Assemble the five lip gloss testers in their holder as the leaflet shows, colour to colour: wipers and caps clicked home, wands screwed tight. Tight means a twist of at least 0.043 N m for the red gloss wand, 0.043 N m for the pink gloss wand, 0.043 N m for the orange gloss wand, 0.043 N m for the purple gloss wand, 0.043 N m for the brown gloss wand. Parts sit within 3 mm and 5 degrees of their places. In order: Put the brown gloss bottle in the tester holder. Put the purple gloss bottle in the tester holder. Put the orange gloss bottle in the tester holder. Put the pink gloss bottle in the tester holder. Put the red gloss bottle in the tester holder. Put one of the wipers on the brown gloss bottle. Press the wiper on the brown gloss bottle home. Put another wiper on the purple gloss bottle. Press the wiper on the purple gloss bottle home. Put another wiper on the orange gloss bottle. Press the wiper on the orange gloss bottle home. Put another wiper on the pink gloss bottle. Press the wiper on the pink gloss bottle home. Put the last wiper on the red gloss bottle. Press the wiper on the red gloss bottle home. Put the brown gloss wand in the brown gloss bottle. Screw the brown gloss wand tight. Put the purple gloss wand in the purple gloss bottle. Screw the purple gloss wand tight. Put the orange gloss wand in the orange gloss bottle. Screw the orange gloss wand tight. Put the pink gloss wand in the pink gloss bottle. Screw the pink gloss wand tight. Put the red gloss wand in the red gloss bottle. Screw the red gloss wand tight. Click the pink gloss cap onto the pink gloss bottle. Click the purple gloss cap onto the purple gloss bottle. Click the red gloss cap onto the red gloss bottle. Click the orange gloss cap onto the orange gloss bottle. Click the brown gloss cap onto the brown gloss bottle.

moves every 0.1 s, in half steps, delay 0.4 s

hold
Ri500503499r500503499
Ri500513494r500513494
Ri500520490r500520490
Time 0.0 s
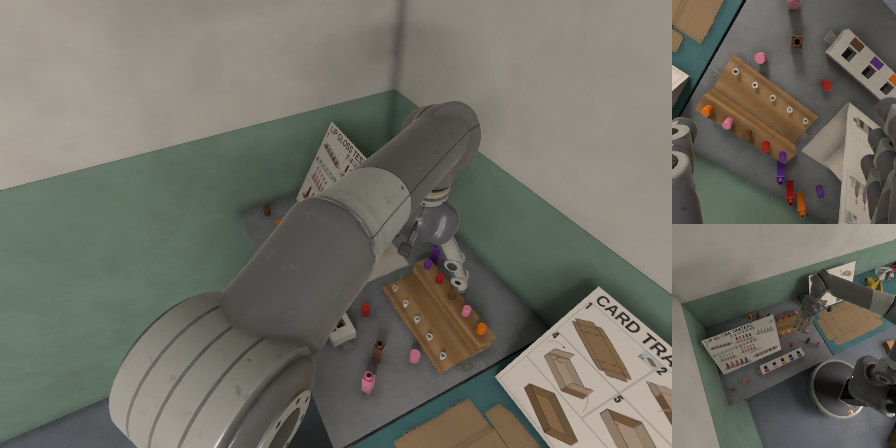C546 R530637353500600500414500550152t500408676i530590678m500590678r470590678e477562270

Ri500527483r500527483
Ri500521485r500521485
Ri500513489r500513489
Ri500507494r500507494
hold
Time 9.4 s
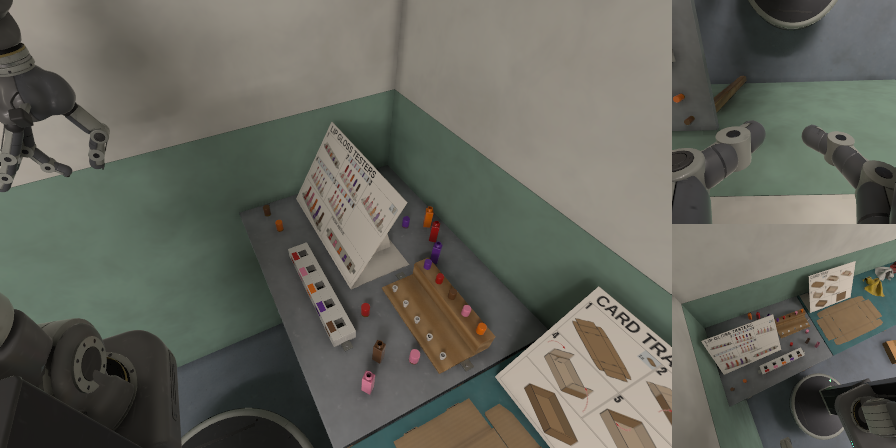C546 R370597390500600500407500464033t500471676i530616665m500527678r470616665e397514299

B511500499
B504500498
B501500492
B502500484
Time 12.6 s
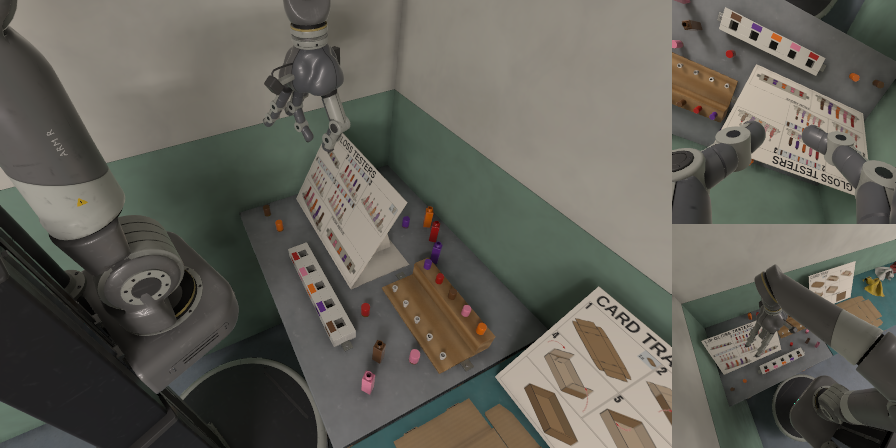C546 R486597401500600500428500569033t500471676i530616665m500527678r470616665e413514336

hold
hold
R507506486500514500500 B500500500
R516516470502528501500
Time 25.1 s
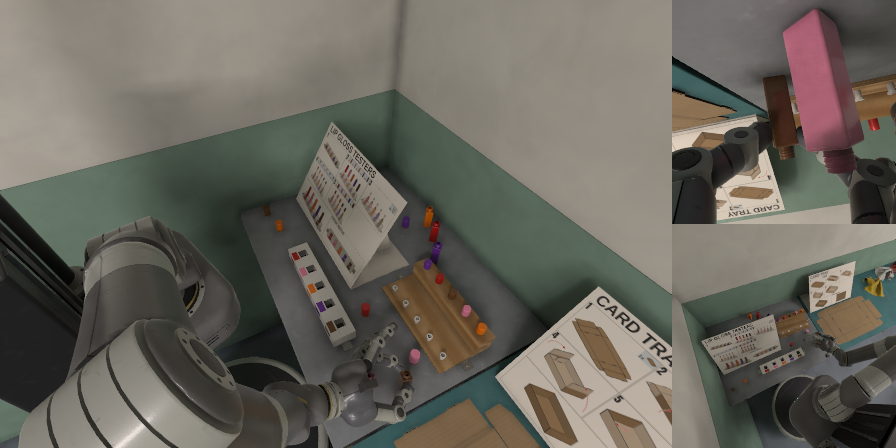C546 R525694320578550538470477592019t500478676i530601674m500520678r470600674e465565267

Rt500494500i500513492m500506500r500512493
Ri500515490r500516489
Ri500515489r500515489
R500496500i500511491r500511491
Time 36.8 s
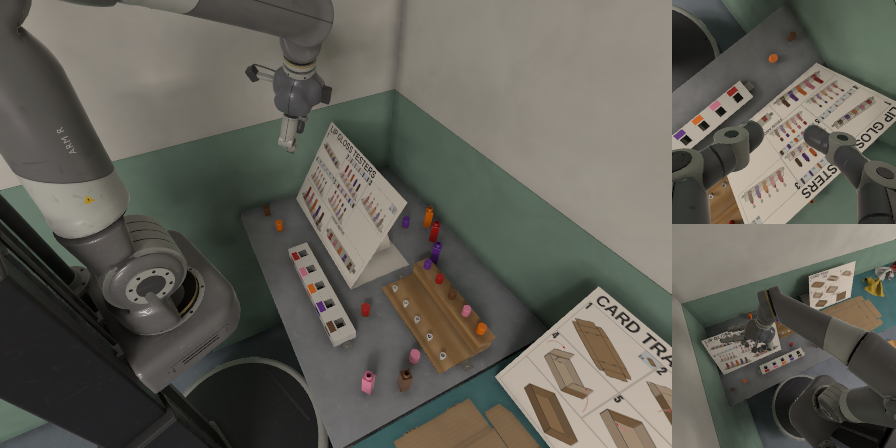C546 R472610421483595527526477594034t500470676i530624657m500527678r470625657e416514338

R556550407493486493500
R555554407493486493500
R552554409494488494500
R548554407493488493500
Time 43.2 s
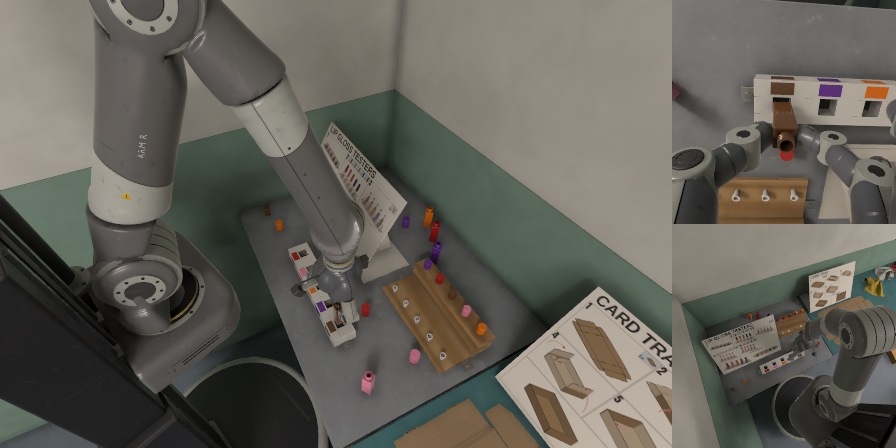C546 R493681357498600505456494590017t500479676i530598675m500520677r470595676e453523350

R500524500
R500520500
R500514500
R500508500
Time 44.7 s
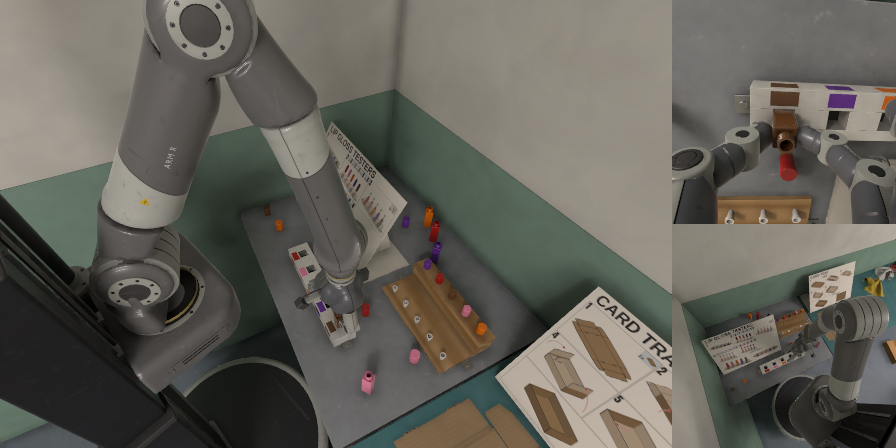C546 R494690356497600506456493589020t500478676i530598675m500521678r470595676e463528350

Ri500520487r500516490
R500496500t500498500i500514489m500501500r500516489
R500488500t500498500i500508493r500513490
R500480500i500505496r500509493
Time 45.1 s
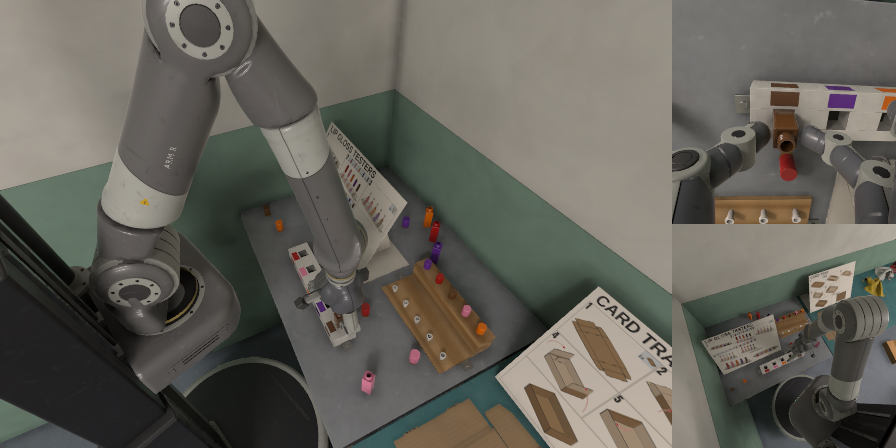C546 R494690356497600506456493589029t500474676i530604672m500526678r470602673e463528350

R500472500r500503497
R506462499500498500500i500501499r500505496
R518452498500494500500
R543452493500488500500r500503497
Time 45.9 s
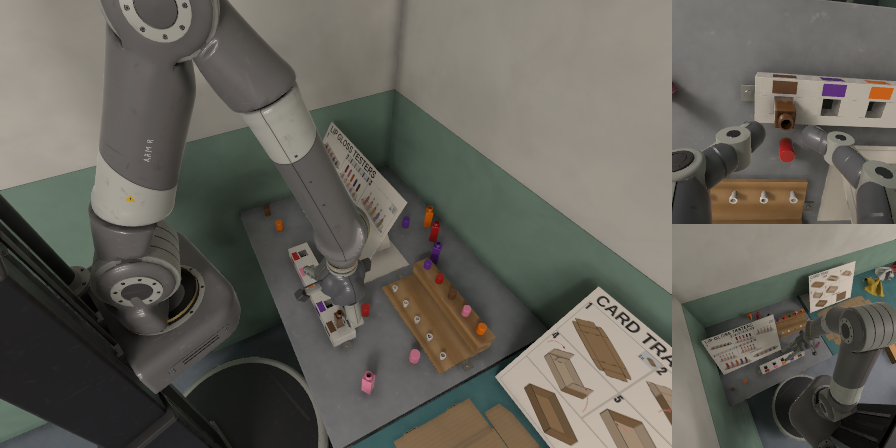C546 R497679356497600506452493588033t500471676i530624658m500527678r470625657e453523348

R617492516498478499500
R615496527499478497500
R610500541501478498500
R603504551501478498500
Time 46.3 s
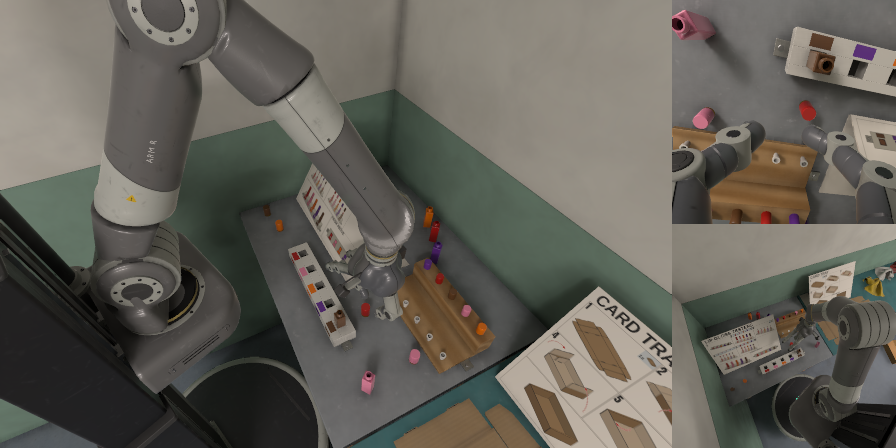C546 R518673355495600505440493580033t500471676i530624657m500527678r470625657e462527350

R595506567499478497500e553554536
R582508582499478497500
R567512598499480497500
R550516604499482497500
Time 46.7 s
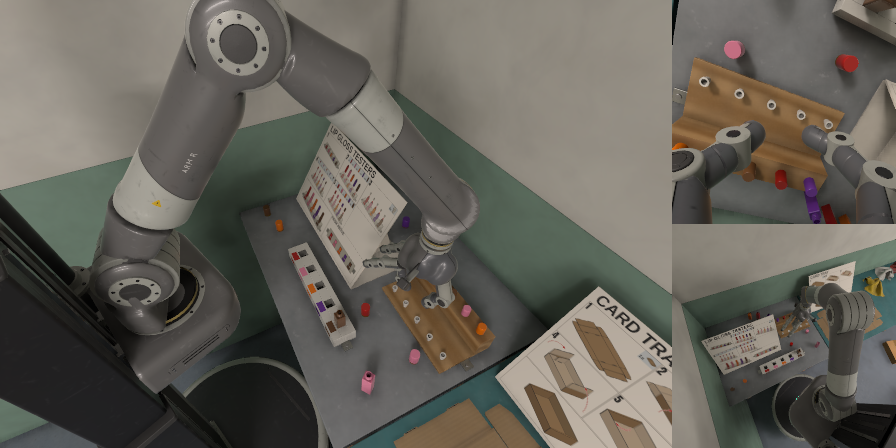C546 R543672363494600505427493568033t500471676i530624657m500527678r470625657e476538354

R533518609501484498500
R517520610501488498500
R507522601501492498500
R499522584
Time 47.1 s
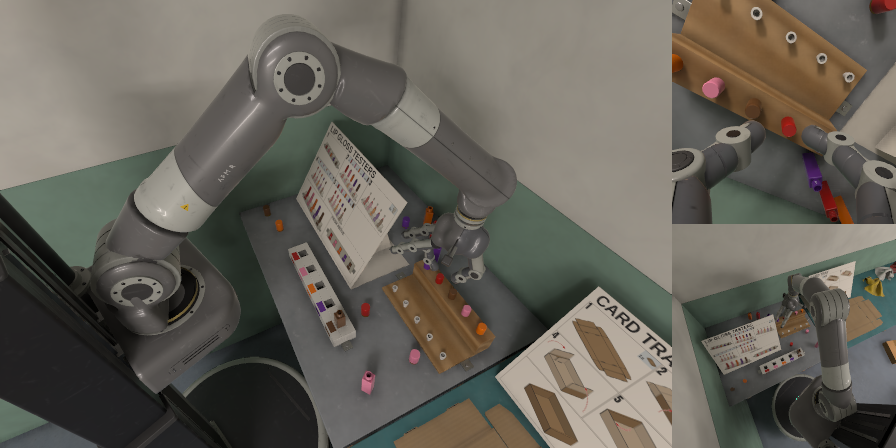C546 R560674382494600503417493555033t500471676i530624657m500527678r470625657e485551364

R496518560
R494510537
R497504515501498498500
hold
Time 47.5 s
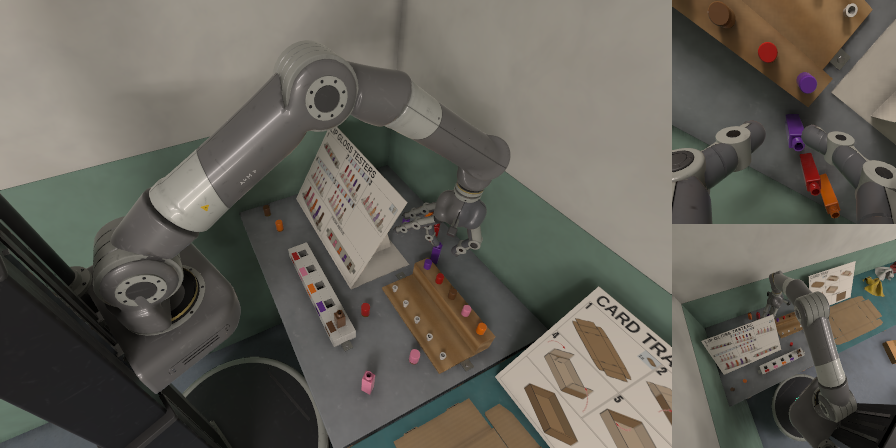C546 R563680406493600502413493548033t500471676i530624657m500527678r470625657e488560373

R500500500501500498500
hold
hold
R503514499e502510508
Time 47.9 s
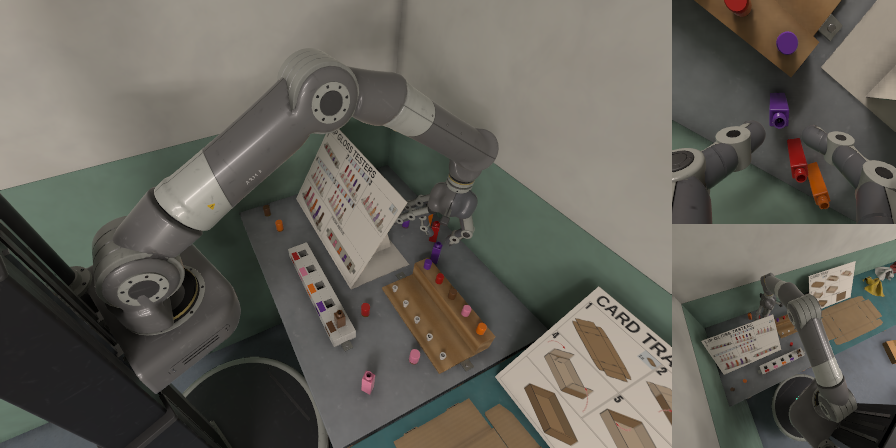C546 R562681411494600503412494548033t500471676i530624657m500527678r470625657e488562376

R504528498500498500500
R504538498
R503538499t500501500
R500536500t500504499i500499501m500495499r500498502
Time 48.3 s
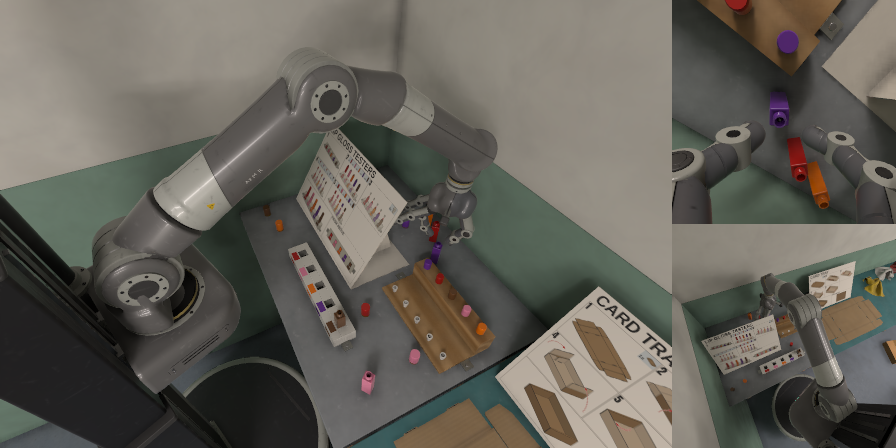C546 R562681412495600503412494548033t500471676i530624657m500527678r470625657e488562376

R500528500t500504500i500501500m500497500r500500501
R498516499500498500500t500505500m500496500
R500504500500496500500t500505500m500496501
Rt500505500
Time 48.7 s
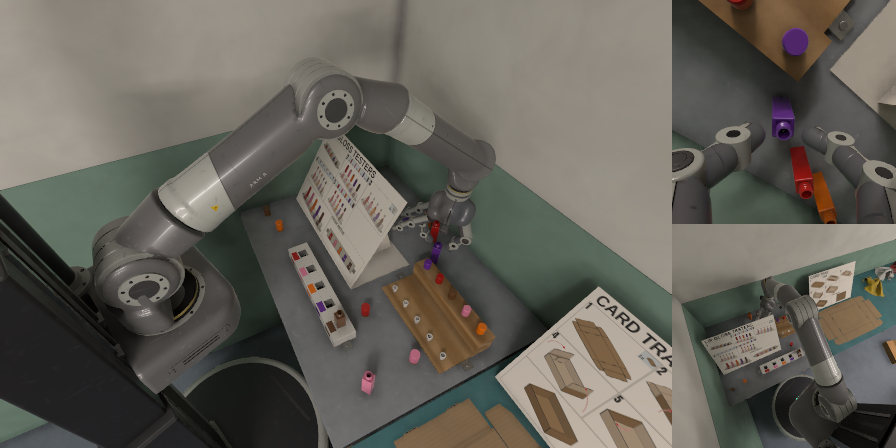C546 R563689411494600503412494547032t500471676i530624657m500527678r470625657e491567377

R500500500500502500500t500505500m500495500
Rt500501500m500499500
Rt500503499i500499500m500493498r500500499
Rt500506497i500496503m500488495r500497503
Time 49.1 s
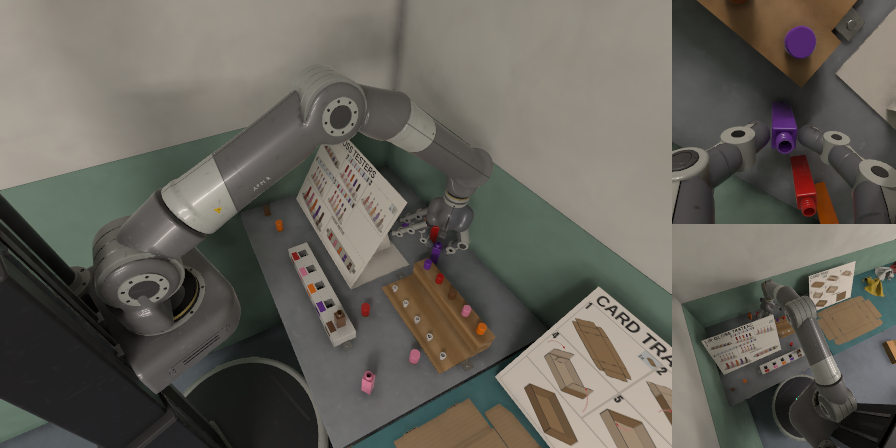C546 R563692411494600503411494545022t500477676i530624658m500522678r470624658e491568377

Rt500509496i500493506m500484494r500493506
R500498500i500493505m500486494r500492506
R500490500t500510497i500494504m500486495r500491506
R499478497i500495504r500493505
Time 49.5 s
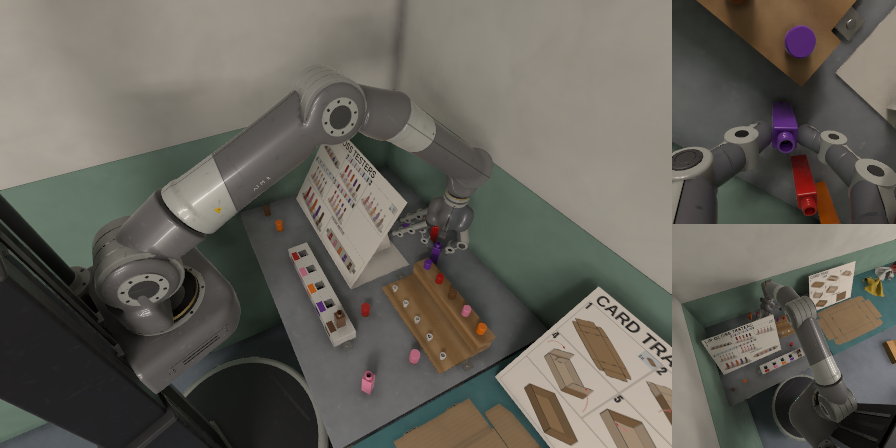C546 R563692411494600503412494547019t500478676i530621660m500520678r470621660e491568377

R503462488i500492505r500492505
R509450472t500509497r500492505
R516440448
R519434421i500495502m500485495r500495503
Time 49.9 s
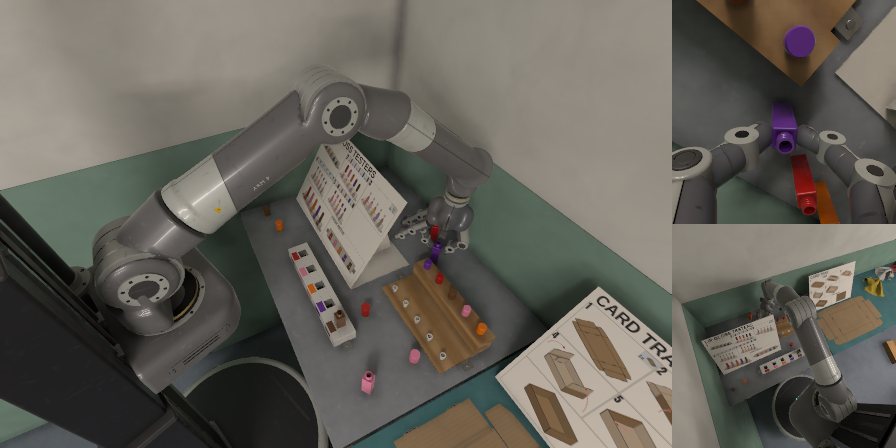C546 R563690411494600503412494546017t500479675i530611668m500519678r470611668e491567377

R514436404
R505442397i500495502r500496502
R487448397i500494503r500498501e475446454
R465454402
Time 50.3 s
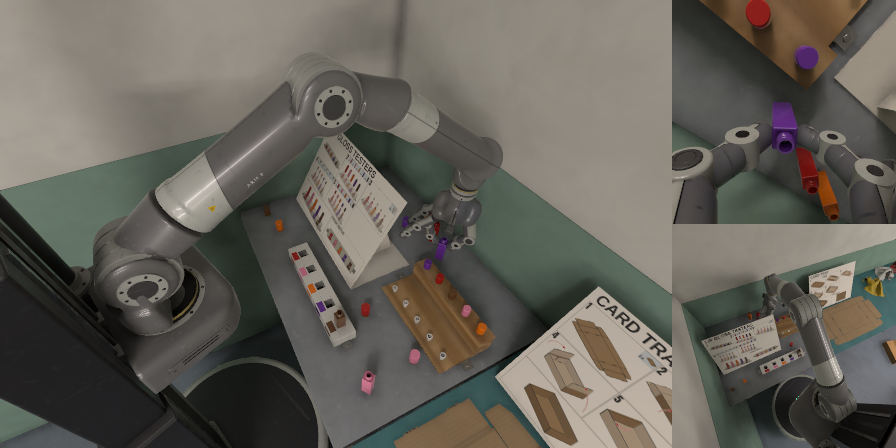C546 R566679403495600503412494546017t500479676i530604672m500519678r470604672e489559370

R436466420i500496502r500498501
R413478439499504502500
R396492461499512502500
R384502479499522502500
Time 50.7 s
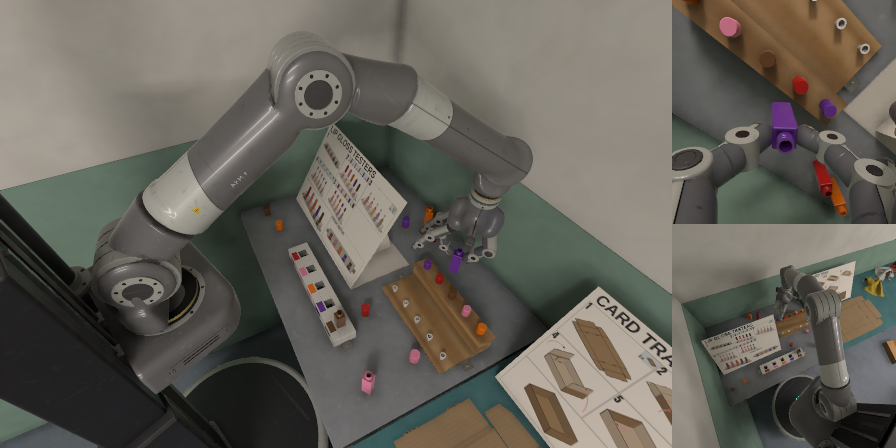C546 R565667380495600503412494546017t500479676i530597675m500519678r470600675e484546359

R379512493499530502500
R382518503499536502500
R382524510499538502500
R385528514499536502500
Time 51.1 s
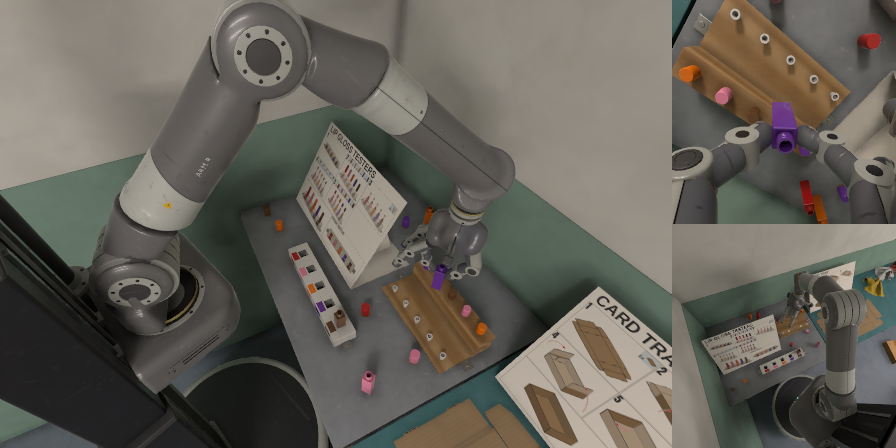C546 R545664368495600504415494552017t500479676i530595676m500519678r470598675e469532353

R385532514501534503500
R387536513501532503500
R397540510501528503500e469490513
R409540506501522503500
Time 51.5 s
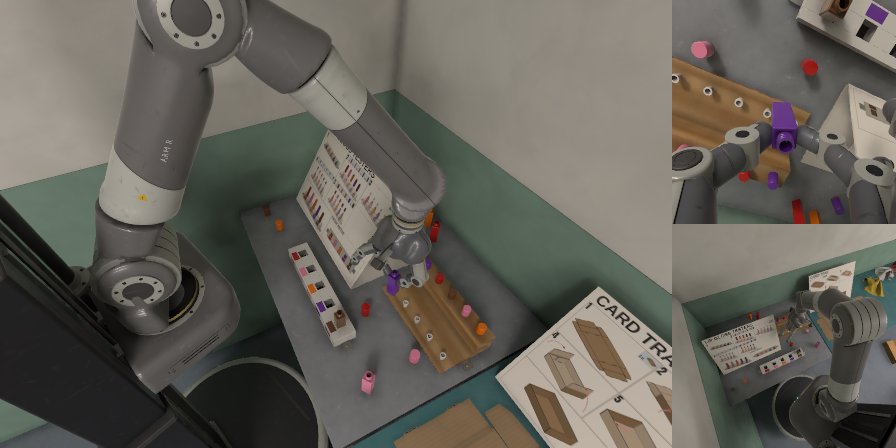C546 R519668368497600505432494573017t500479676i530595676m500519678r470598675e455524353

R431532502499516502500
R454522500500508500500
R477510499
R493502500
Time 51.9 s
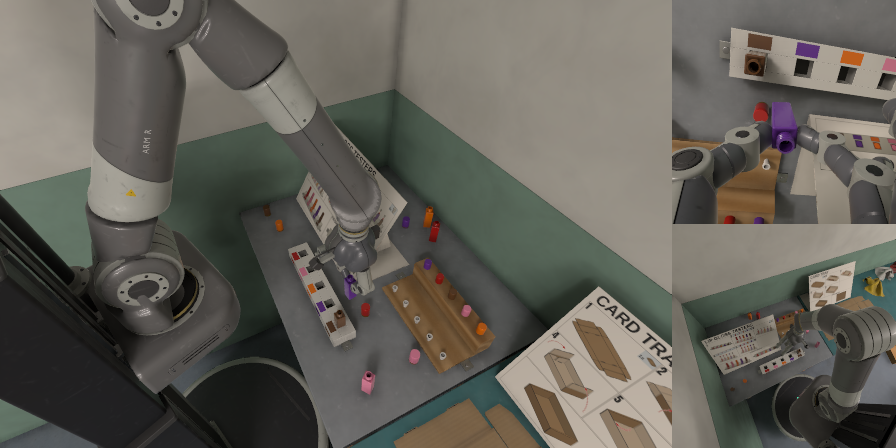C546 R495676371497600505451494587017t500479676i530595676m500519678r470598675e449522355

R500500500
hold
hold
R502508501502502501500
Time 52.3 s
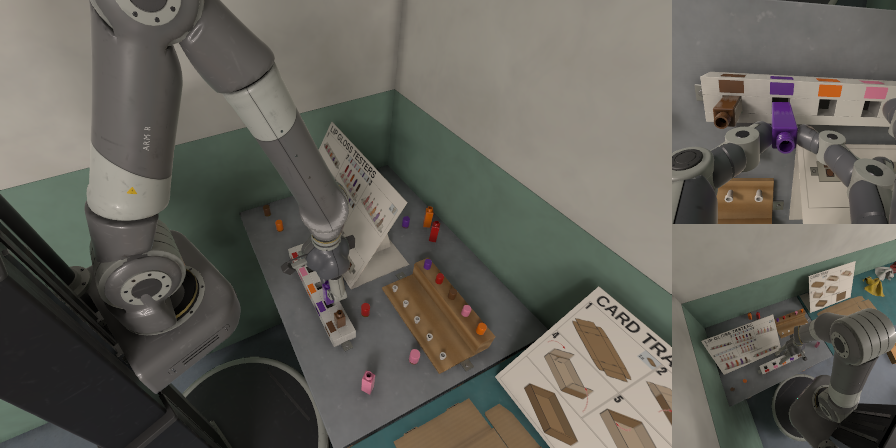C546 R487681371497600506456494590017t500479676i530595676m500519678r470598675e448522355

R502516501
R500518500
R500516500
R500508500
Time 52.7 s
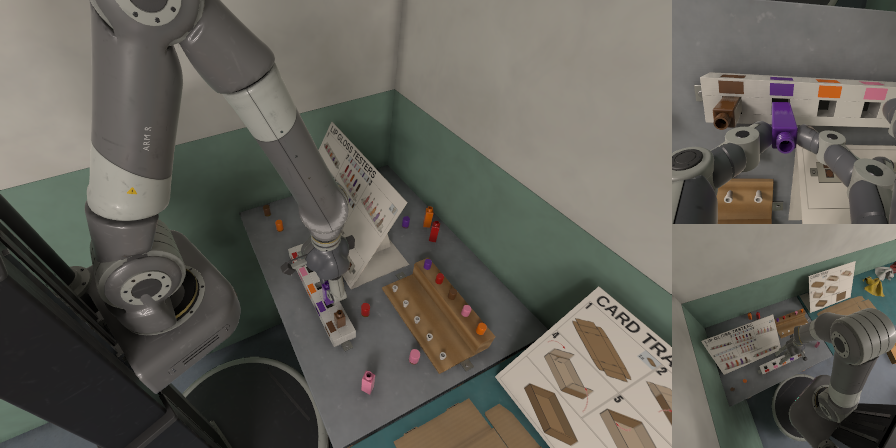C546 R487681371497600506456494590017t500479676i530595676m500519678r470598675e449522356

R500502500
hold
hold
R500514500
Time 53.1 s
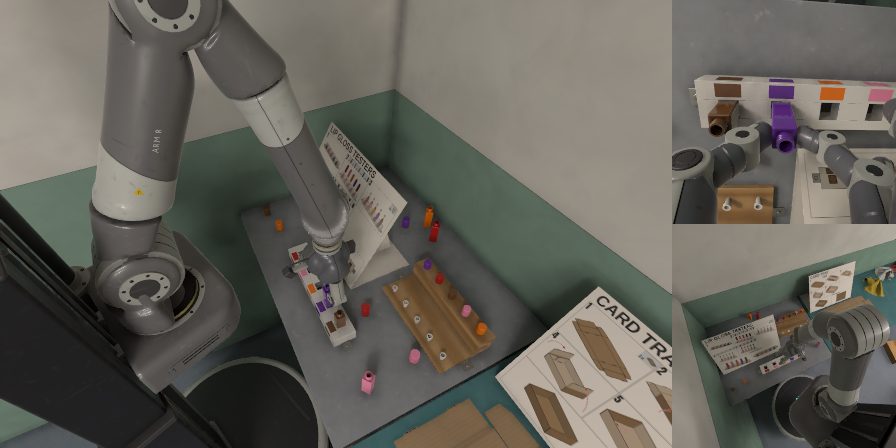C546 R487685371497600506457493590017t500479676i530595676m500519678r470598675e453524357

R500528500
R500528500
R500520500
hold
R500502500
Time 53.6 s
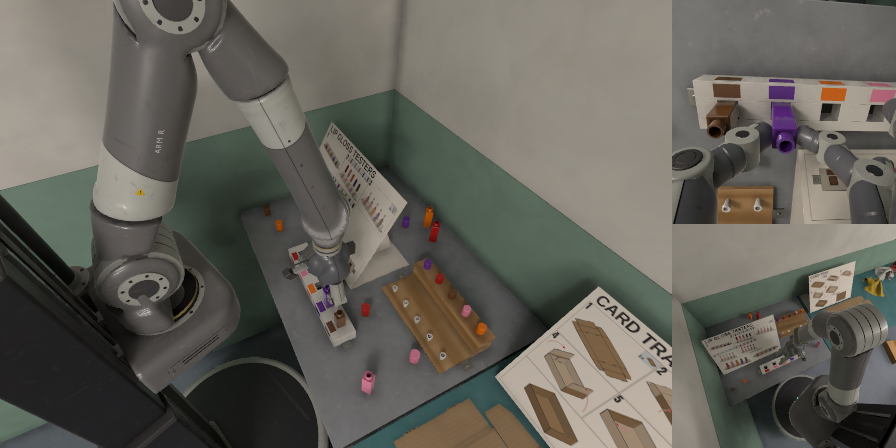C546 R487688371497600506457493590017t500479676i530595676m500519678r470598675e456526357

hold
hold
Rt500505499m500493498
R500498500t500499500m500499500
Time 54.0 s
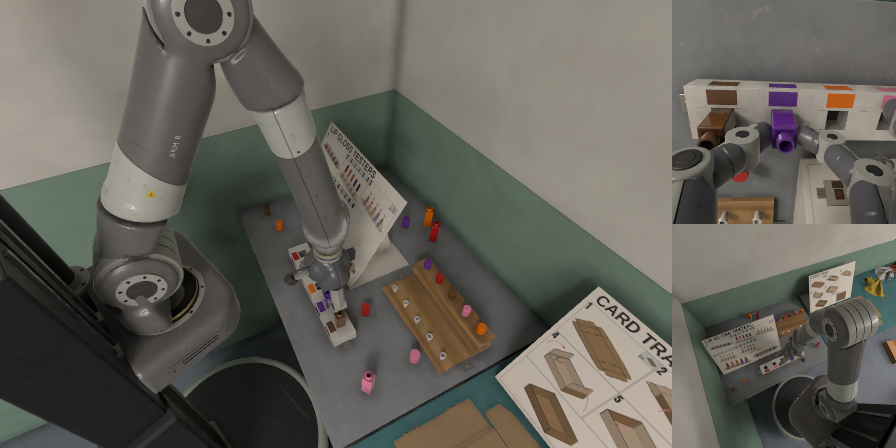C546 R487690371497600506457493590017t500479676i530595676m500519678r470598675e459528358

Rt500498500m500501500
Rt500497500m500503500
Rt500497500m500504500
Rt500495500i500509496m500505500r500508496
Rt500496500i500517491r500515491
Ri500520487r500515491
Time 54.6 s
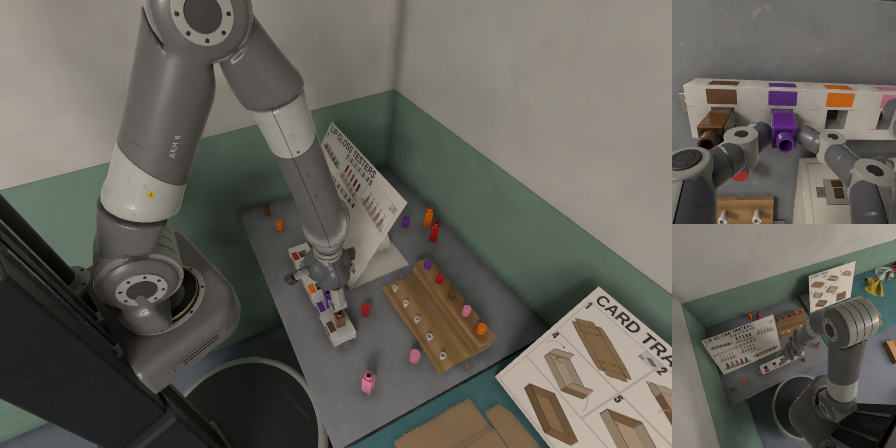C546 R487690371497600506457493590021t500477676i530595676m500521679r470598675e459527357

R500498500t500498500i500518487m500502500r500512491
R500492500i500513490r500510492
R500482500i500509493r500510492
R498472499r500508494
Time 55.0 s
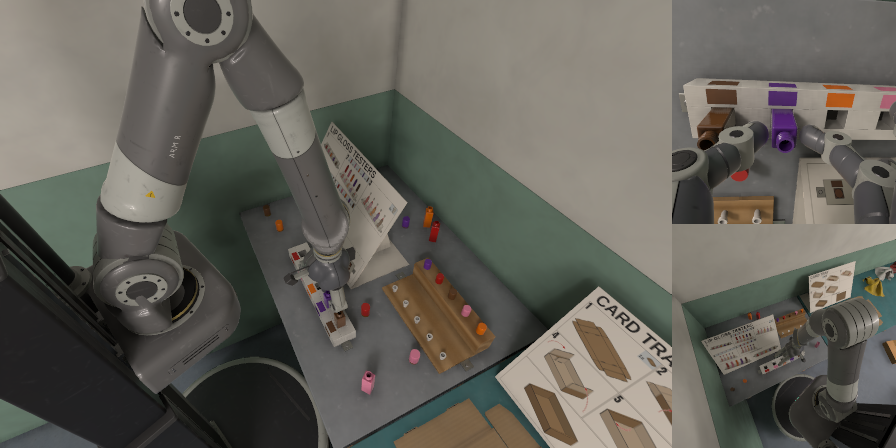C546 R487690371497600506457493590031t500472676i530610668m500526679r470611668e459527358

R501464498
R509450501500498500500i500501499r500501499
R522434503501496498500r500502498
R540418505501492498500
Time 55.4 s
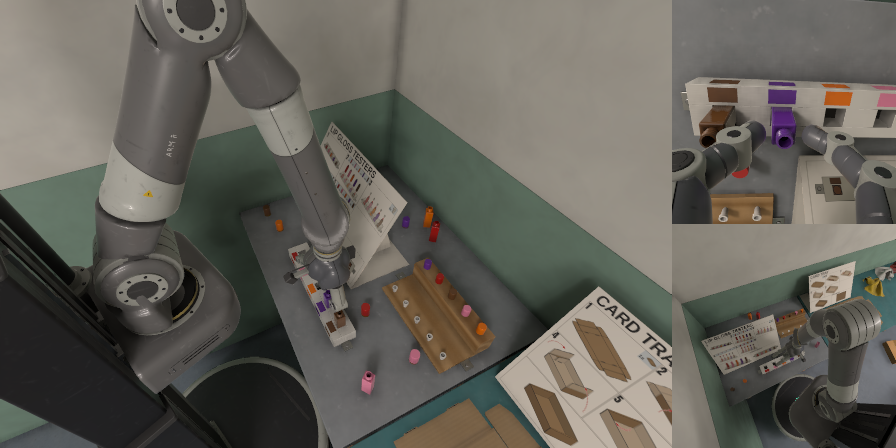C546 R487687371497600506456493590033t500471676i530623658m500527679r470622659e455525357

R559412506500490500500
R574414512500492500500
R583418517500492500500
R586424519499490497500
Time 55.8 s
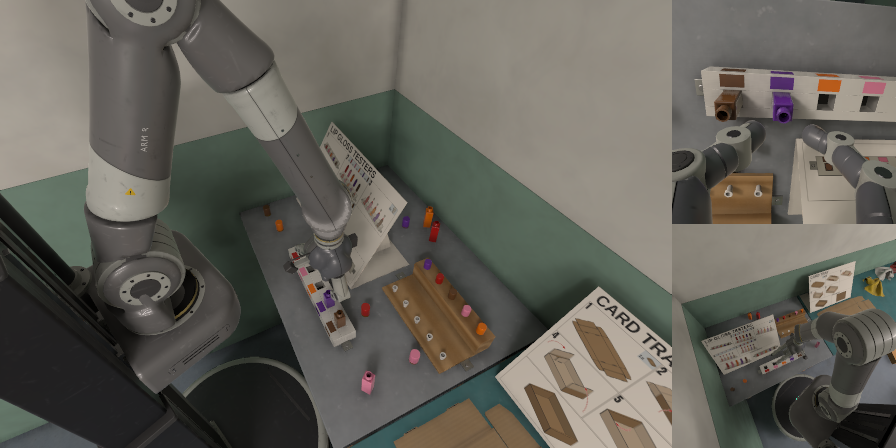C546 R490675371498600507454492589033t500471676i530624657m500527679r470623659e443519351

R591430523499488497500
R594436529501488498500
R596440533501488498500
R597446539501488498500
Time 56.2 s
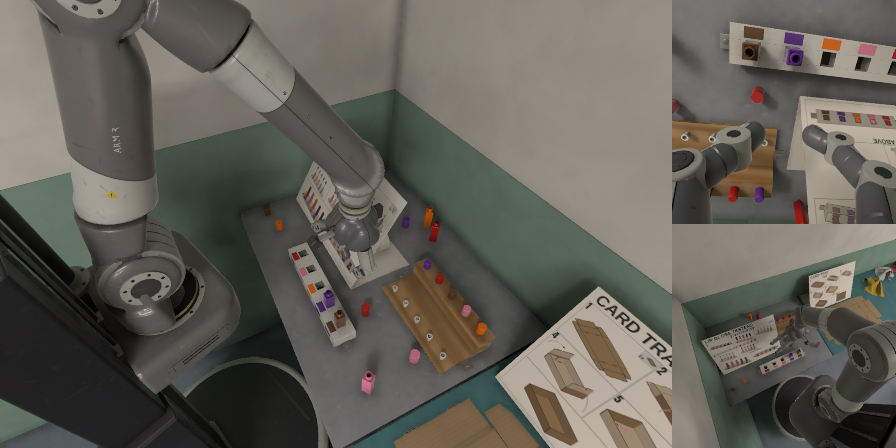C546 R506656374498600508448492585033t500471676i530624657m500527679r470623659e440518349

R596454548502488497500
R595466559502486497500e556532538
R592476567502484497500
R585492577503484495500
